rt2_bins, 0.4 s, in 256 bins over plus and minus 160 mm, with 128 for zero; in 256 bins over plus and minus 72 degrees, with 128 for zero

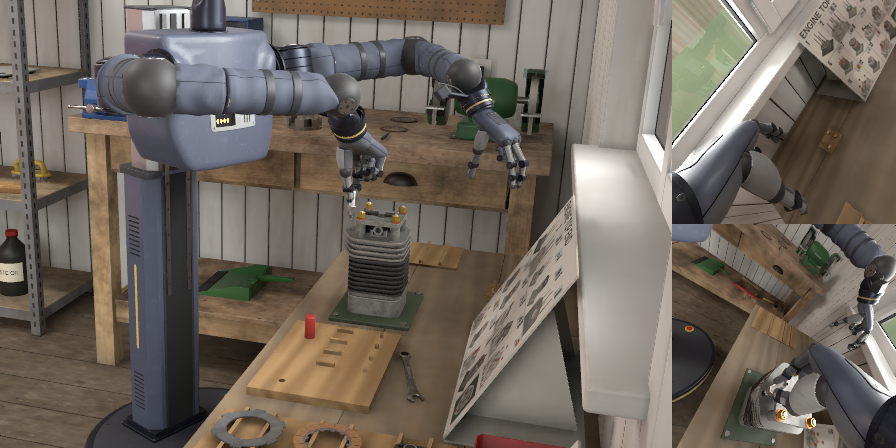R 456 -8 211, 0 0 -100, -24 97 0, 0, tips 16 38 124, 16 58 125, 7 45 63, -10 43 56, -22 42 51. L 555 332 207, -1 0 -100, -100 4 1, 94, tips 15 8 124, 24 -101 125, 6 -101 125, -10 -41 66, -21 -39 60. Base. Camera 1395 -1183 608, -61 74 -29, 76 65 4

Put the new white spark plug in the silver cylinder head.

0 128 129 121 128 128 129 254 128 128 128 128 128 128 128 128 128 128 128 128 128 128 128 128 128 128 128 128 128 6 128 128 128 128 128 128 128 128 128 128 128 128 128 128 128 128 128 128
